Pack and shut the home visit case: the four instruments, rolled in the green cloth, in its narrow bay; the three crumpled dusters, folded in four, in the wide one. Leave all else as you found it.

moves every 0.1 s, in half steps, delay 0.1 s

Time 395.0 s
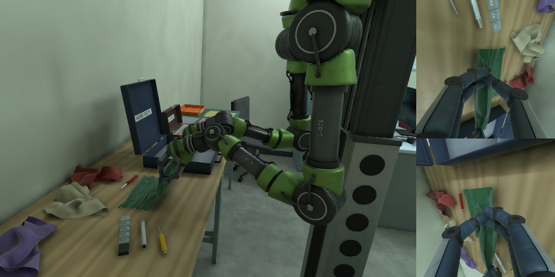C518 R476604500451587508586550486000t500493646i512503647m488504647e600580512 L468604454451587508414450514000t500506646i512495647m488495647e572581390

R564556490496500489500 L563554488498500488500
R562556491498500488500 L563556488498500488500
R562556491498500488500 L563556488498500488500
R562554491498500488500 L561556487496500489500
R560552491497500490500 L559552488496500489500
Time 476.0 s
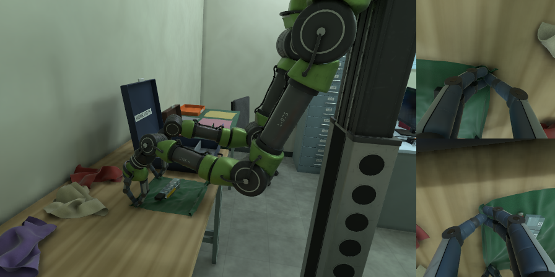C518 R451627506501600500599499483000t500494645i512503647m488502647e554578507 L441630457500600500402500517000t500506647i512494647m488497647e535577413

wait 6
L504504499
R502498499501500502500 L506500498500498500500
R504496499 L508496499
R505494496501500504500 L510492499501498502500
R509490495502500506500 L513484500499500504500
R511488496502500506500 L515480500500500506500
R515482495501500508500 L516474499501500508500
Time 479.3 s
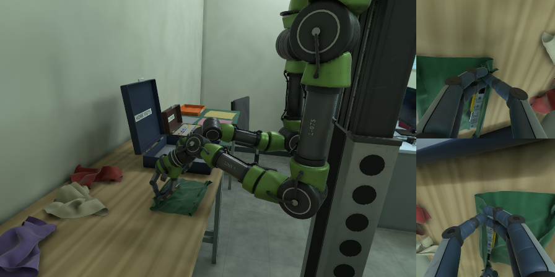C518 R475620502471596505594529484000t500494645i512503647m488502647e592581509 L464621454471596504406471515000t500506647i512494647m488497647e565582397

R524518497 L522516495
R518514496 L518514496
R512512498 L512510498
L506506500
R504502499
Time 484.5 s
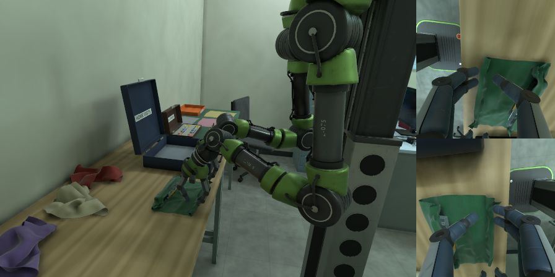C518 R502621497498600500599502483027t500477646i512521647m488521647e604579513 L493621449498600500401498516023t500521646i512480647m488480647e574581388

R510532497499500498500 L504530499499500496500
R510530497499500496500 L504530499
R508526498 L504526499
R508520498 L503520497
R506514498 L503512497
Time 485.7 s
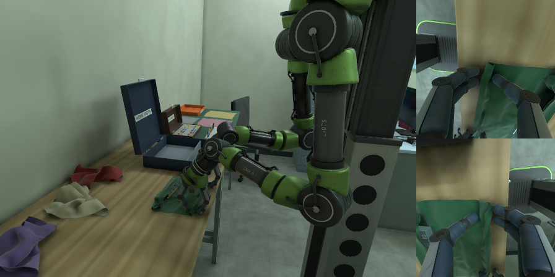C518 R504629496500600499599500483027t500477646i512522647m488521647e605579514 L493629448500600500401500516023t500521646i512480647m488480647e574581388

R502502499 L502504499
L502504499
R500502500
hold
hold
R502500499
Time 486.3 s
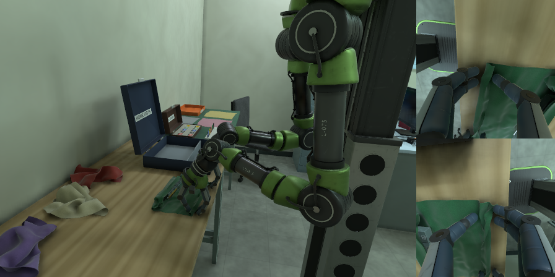C518 R504630496500600500599500483027t500477645i512521647m488521647e605579514 L494630448500600500401500516023t500521645i512480647m488480647e575581388

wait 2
Rt500505500i500495500m500495500 Lt500495500i500505500m500505500
R502502499
Ri500495500m500495500 Lt500495500i500505500m500505500
Rt500505500i500495500m500495500 Lt500495500i500505500m500505500
Rt500505500i500495500m500495500 Lt500495500i500505500m500505500
Ri500495500m500495500 L502502499t500495500i500505500m500505500
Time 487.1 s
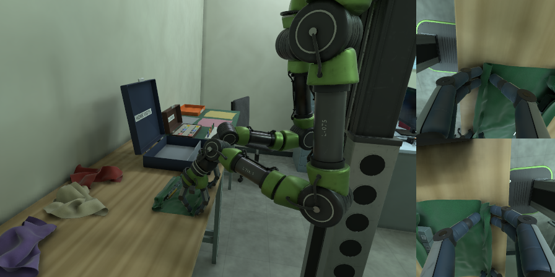C518 R504630496500600500599500483015t500483645i512516647m488515647e605579514 L494630448500600500401500516011t500515645i512486647m488486647e575581388

Rt500505500i500495500m500495500 L502504499t500495500i500505500m500505500
Rt500505500i500495500m500495500 L502506499t500495500i500505500m500505500
Ri500495500m500494500 Lt500495500i500506500m500505500
Rt500505500i500495500m500494500 Lt500495500i500506500m500505500
Rt500505500i500495500m500494500 Lt500495500i500506500m500506500
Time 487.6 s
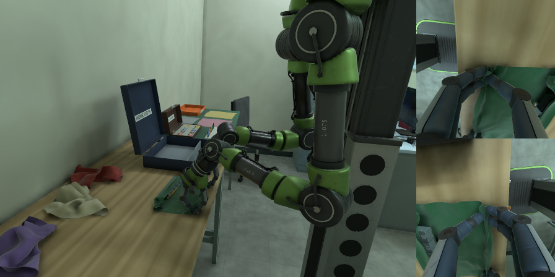C518 R504630496500600500599500483002t500489645i512509647m488508647e605579514 L494630448500600500401500516000t500508645i512493647m488492647e575580388

Rt500505500i500495500m500494500 L501504497t500500499i500506500
R501504502t500505500i500495500m500494499 Lt500498499i500504499
Rt500501500i500494500 L499504498t500486493i500512494m500512494
R500504500t500508496i500494497m500492496 Lt500475486i500519489m500519489
Rt500520489i500485492m500482491 Lt500467479i500525485m500525485
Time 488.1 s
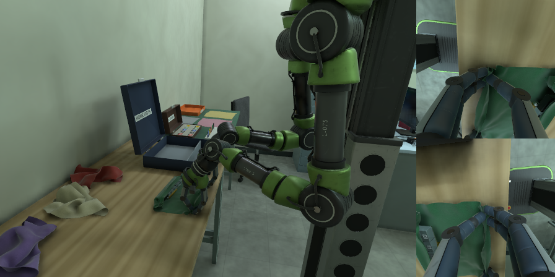C518 R504630496500600499599500483000t500491647i512505648m488505648e605579514 L494630448500600500401500516000t500508646i512496647m488495647e575580388

R500502500t500530481i500477486m500475485 Li500525485
Rt500532479i500475485m500473484 L502502499t500469480
hold
Rt500531480i500476486
R502502499
L502504499
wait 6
R501500502 L500502500
R500498500 L500500500
R498494501 L498496501
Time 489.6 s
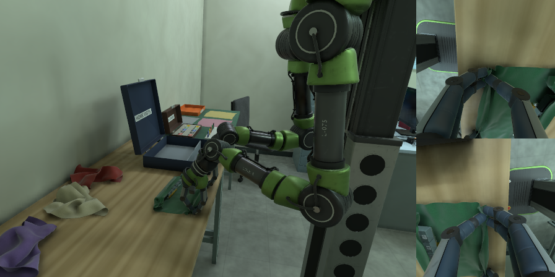C518 R504630496500600500599500483000t500493645i512504646m488504647e605579514 L493630448500600500401500516000t500507645i512496647m488495647e575581388

R496490499502500499500 L496490501
R493484498 L495484504
R492480496 L493478504
R491476497 L491474505499502498500
R487472500499500498500 L487472504
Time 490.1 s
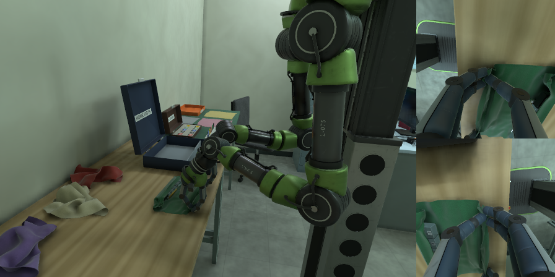C518 R503627496500600500599500483000t500493645i512504646m488504647e604579514 L492628449500600500401500516000t500507645i512496647m488495647e574581389

R482468502 L483468505501500496500
R478464503499500496500 L478464505501500496500
R474460504500500494500 L475460506500500494500
R472460505500500494500 L472460505498500494500
R470460505500500494500 L472460505498500494500
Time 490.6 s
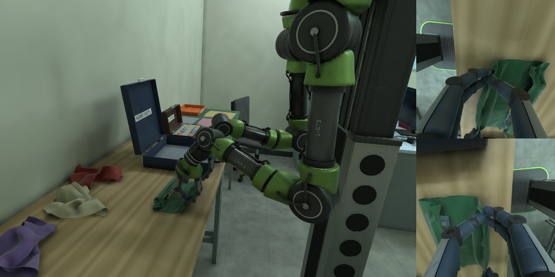C518 R499621496503600500599497483000t500493645i512504646m488504647e599580512 L488621450503600500401503517000t500507645i512496647m488495647e570582393

R470462505498500494500 L470462503498500494500
R468466506498500494500 L466464505
R464468507498500494500 L462468506498500494500
R462472506500500494500 L460472506498500494500
R460474506500500494500 L460474506498500494500
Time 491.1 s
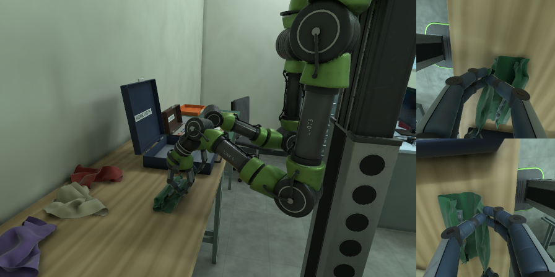C518 R492614498507600499598493483000t500493645i512504646m488504647e588582509 L481614451507600499402507517000t500507645i512496647m488495647e562582399

R462476506 L462478506499500496500
R466478506499500496500 L466478505499500496500
R477482505 L474484504
R484488503499500498500 L484488503
R492494502 L492494501
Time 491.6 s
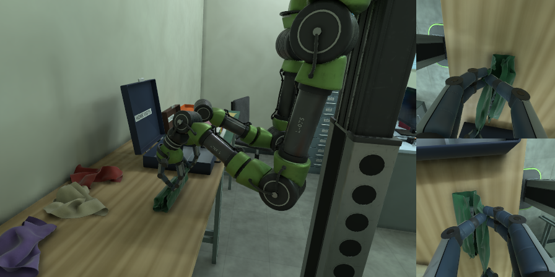C518 R485609499510599498598490483000t500493645i512504646m488504647e578582507 L474610452510599498402511517000t500507645i512496647m488495647e554581405

hold
R500498500
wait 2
L502498499
R500498500 L500498500
R496498501 L496498501501500497500
R490496501499500498500 L490496501
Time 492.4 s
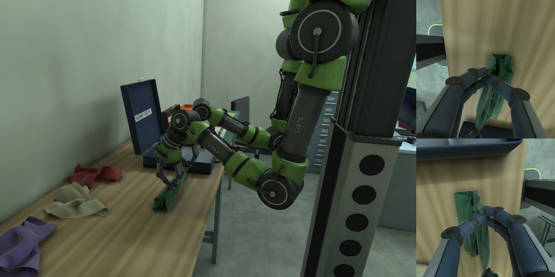C518 R484609499511599498598489483000t500493645i512504646m488504647e576582507 L473609452510599498402511517000t500507645i512496647m488495647e552581406

R482496504499500496500 L482494502501500496500
R474494504500500494500 L475494502498500494500
R468494506500500494500 L468492504498500492500
R464492507499500492500 L464492505498500492500
R463494508498500492500 L462494506499500492500
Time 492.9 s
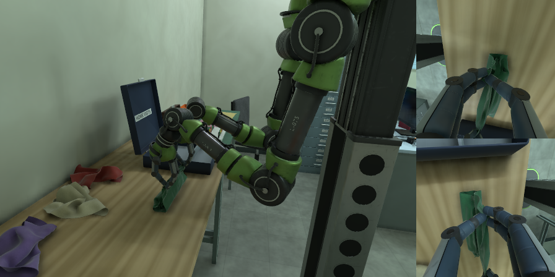C518 R480608500514599498598486483000t500493645i512504646m488504647e570581507 L469608453514599497403515517000t500507645i512496647m488495647e548580408

R463498508498500492500 L462498506499500492500
R464504507499500490500 L464504505499500492500
R464510507499500490500 L464508505497500490500
R464514507499500490500 L464514505497500490500
R466516505499500490500 L464516505499500490500
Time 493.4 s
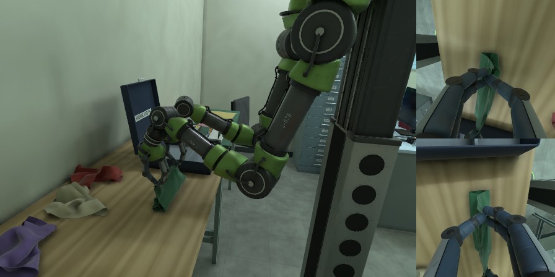C518 R472609502521598497596479484000t500493645i512504646m488504647e560580506 L461609454521598496404521517000t500507645i512496647m488495647e539578412

R466518505499500490500 L466518506499500490500
R468520506499500490500 L468522506499500490500
R472524505499500490500 L470524505499500490500
R475528506498500492500 L474528504499500490500
R478532503498500492500 L478530503499500492500
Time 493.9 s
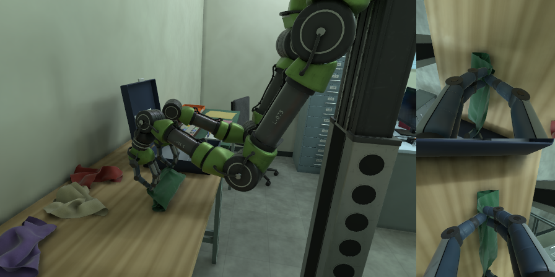C518 R465613503528596496594471484000t500493645i512504646m488504647e551577506 L454613456528596495406529516000t500507645i512496647m488495647e530575416

R480534504498500492500 L480532502498500492500
R482534504499500492500 L482536502498500492500
R484534503499500492500 L484536501498500492500
R488536502 L488538502
R492536501498500494500 L490536501501500496500
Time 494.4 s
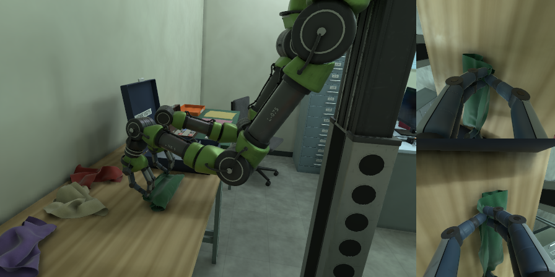C518 R461620504534594495593466484000t500493645i512504646m488504647e545575507 L450621456534594494408535516000t500507645i512496647m488495647e525572418

R494534502499500496500 L494532500501500496500
R496528501499502496500 L497526499
R498520501 L500520500499500496500
R500512500499500498500 L500512500
hold
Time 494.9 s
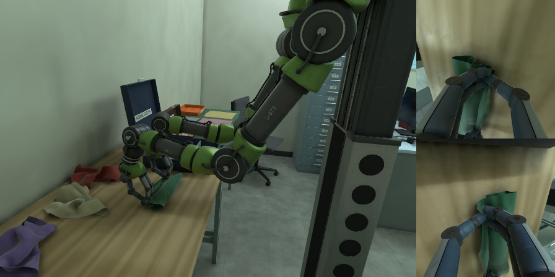C518 R460627504537593494591463484000t500493645i512504646m488504647e542574507 L449627456537593493409538516000t500506645i512496647m488495647e522571419

hold
hold
hold
hold
hold
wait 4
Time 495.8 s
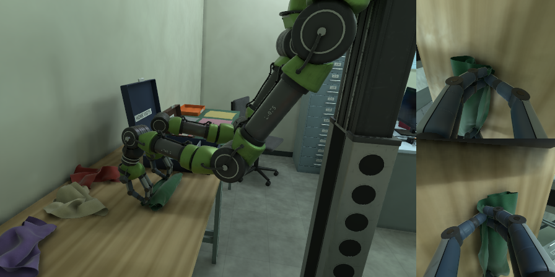C518 R460627504537593494591462485000t500493645i512504646m488504647e542573507 L448627456537592493409538516000t500506645i512496647m488495647e522570419

hold
hold
hold
hold
hold
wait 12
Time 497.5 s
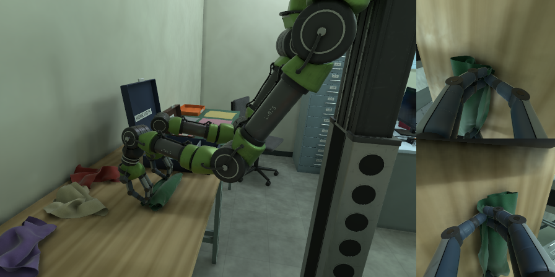C518 R460627504537593494591462485000t500493645i512504646m488504647e542573507 L448627456537592493409538516000t500506645i512496647m488495647e522570419

hold
hold
hold
hold
hold
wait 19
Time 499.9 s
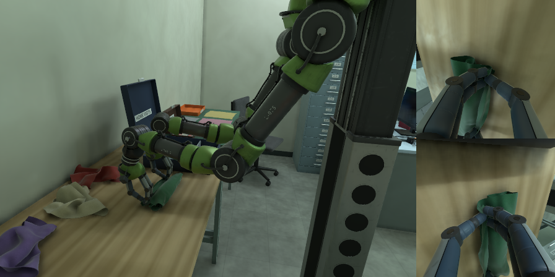C518 R460627504537593494591462485000t500493645i512504646m488504647e542573507 L448627456537592493409538516000t500506645i512496647m488495647e522570419

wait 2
R498498501 L500500500
R496500499501500502500 L496500501501500502500
R492500501501500504500 L492500502501500504500
R490502501502500506500 L490500501502500506500
R488500502 L492500501
R490500501501500504500 L494500500499498504500
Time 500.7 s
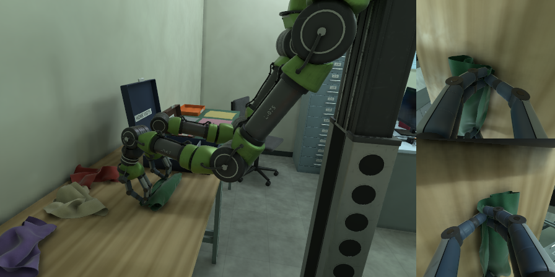C518 R458627504536593494592464484000t500493645i512504646m488504647e541573507 L447627457536593494408536516000t500506645i512496647m488495647e521570419

hold
L498500501501500502500
hold
hold
hold
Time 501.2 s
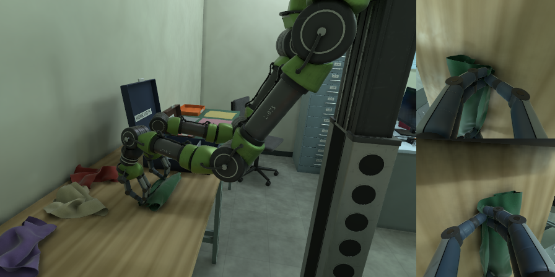C518 R457628504535594495592465484000t500493645i512504646m488504647e541573507 L446628457534594494408535516000t500506645i512496647m488495647e521570419

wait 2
Rt500526483i500480488m500478487 Lt500474484i500521488m500521488
Rt500512493i500493495m500492494 Lt500489493i500507495m500507495
Rt500495499i500508499m500507499 Lt500505499i500492499m500493499
Rt500490500i500512500m500512499 Lt500511501i500488500m500489500
Rt500488501i500513501m500513500 Lt500513501i500487500m500488500
Ri500509502m500509501 Lt500509502i500491501
Rt500497501i500503501m500503501 Lt500503500i500497500m500497500
